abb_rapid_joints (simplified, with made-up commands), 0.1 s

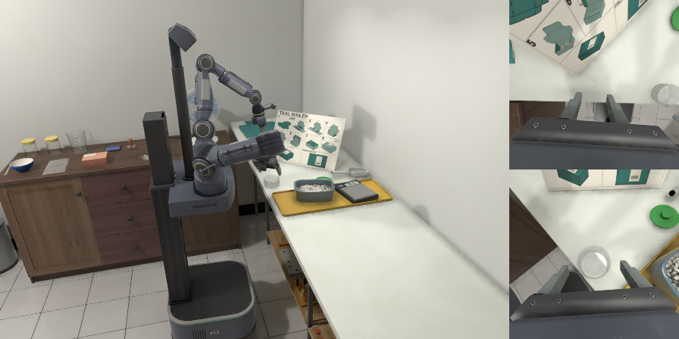R joints 32 55 61 136 -111 42 55, 363 -12 95, 32 47 -82, 82 -57 0, 97. L joints -8 7 -14 120 -25 44 8, 389 280 183, 17 0 -98, 0 -100 0, 46. Torso joints 579. Base. Camera 47 -1743 935, 12 90 -43, 99 -16 -4
T_ROB_R: MoveAbsJ [31.5,55.4,61.1,136.0,-111.3,41.6,54.7], v10, fine, tool0;
T_ROB_R: g_MoveTo 97.0;
T_ROB_L: MoveAbsJ [-7.5,6.7,-14.0,119.7,-24.8,43.8,8.4], v10, fine, tool0;
T_ROB_L: g_MoveTo 46.0;
Set_torso [579.1];
Set_base [0.0,0.0,0.0];

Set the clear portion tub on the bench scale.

T_ROB_R: MoveAbsJ [29.3,63.2,56.1,133.8,-121.1,44.3,58.7], v400, fine, tool0;
